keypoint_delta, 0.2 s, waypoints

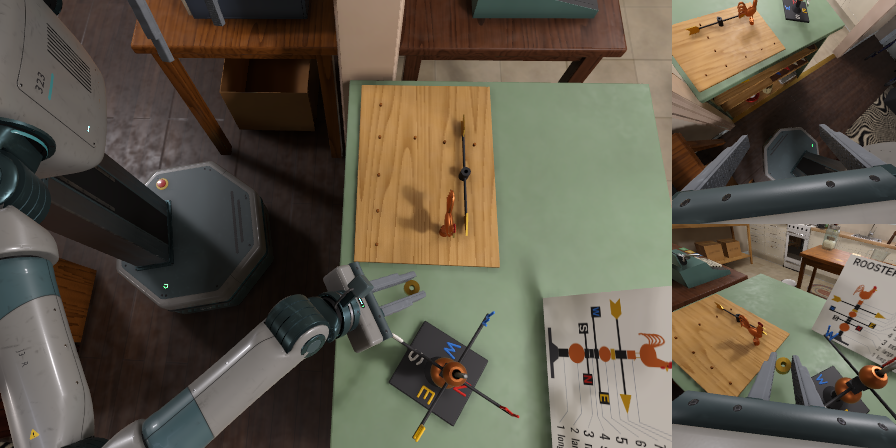R 91 780 123, 70 64 31, 40 0 -91, 27. L -306 650 575, 13 90 -41, -52 -29 -80, 128. Base. Camera 1780, -6 95 30, 100 6 0

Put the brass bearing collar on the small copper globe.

R526462468519499467501499481 L500500500 B500500500
